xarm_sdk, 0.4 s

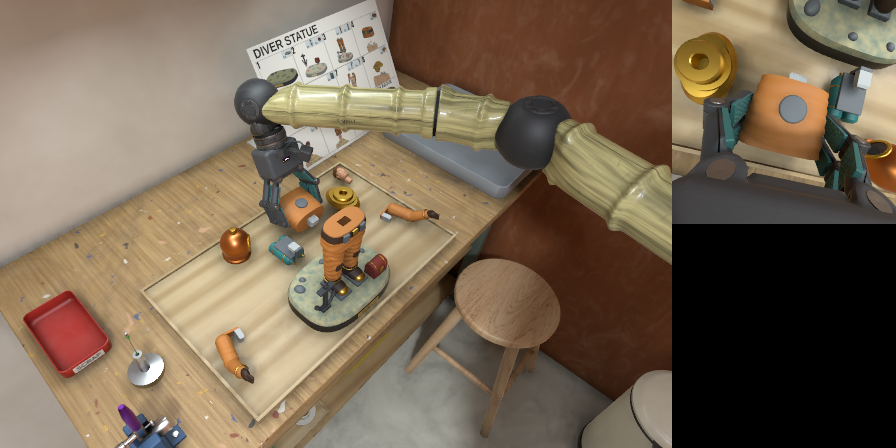R 906 -133 41, -40 -1 -92, -3 100 0, 85. Base. Camera 373 309 725, 47 -50 -73, -71 -71 3
arm.set_servo_cartesian([905.5, -132.8, 41.4, -179.9, -23.5, -178.4])
arm.set_gripper_position(642)
base.move(0.0, 0.0, 0.0)

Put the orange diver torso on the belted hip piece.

arm.set_servo_cartesian([885.3, -133.3, 121.9, -179.7, -6.4, -178.8])
arm.set_gripper_position(568)
